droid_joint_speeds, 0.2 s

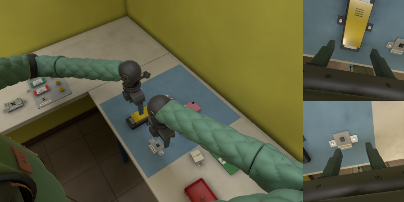R joints 75 39 -103 124 66 -78 103, 553 -71 102, 0 0 -100, -25 -97 0, 50. L joints 44 41 -63 120 57 -100 53, 604 128 112, 0 0 -100, -25 -97 0, 75. Torso joints 858. Camera 201 -411 922, 44 48 -76, 68 -73 -6

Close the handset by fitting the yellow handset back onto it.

done
